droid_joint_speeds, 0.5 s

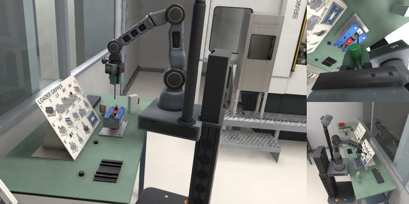R joints -17 -2 130 0 53 34, 360 89 1106, 0 0 -100, -29 -96 0, 17. Torso joints 591. Base. Camera -263 1348 1516, 28 -89 -34, -94 -32 6

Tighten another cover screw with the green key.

[-0.02, -0.13, 0.11, -0.01, 0.02, -2.05, 1.00, 0.000, 0.000, 0.000, 0.000]
